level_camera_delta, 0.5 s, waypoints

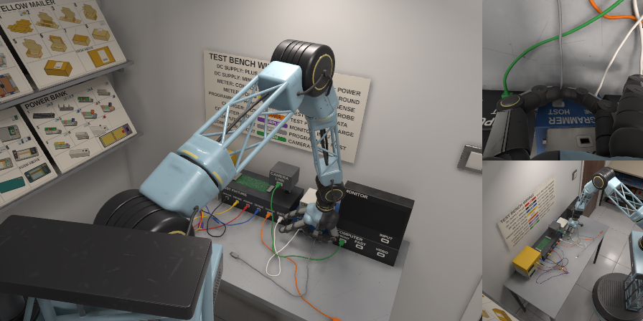R 288 942 1022, -2 98 20, -91 -11 41, 0, tips 0 -14 159, 30 119 162, 0 6 161, -30 125 156. Base. Camera 975, 1 52 86, 100 -2 0

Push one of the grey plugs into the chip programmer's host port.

R499499500500500500524t500488498i500505495m500518499r500500501 B500500500
